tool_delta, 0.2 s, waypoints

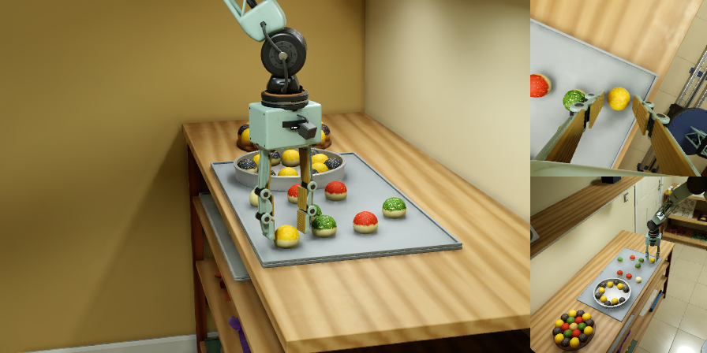R 27 574 1648, -1 100 0, -90 -1 -44, 64. Base. Camera 630, -1 28 96, 100 2 0

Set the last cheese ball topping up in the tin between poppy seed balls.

R500500514501501500499 B500500500
